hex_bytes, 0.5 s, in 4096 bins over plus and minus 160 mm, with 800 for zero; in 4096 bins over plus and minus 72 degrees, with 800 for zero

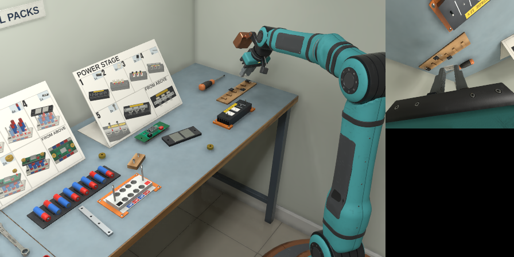R 220 714 1515, -32 85 43, -88 -10 -46, 21. Camera 850, 0 55 84, 100 1 0

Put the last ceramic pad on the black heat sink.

C1AA8084D7136C3620D6F
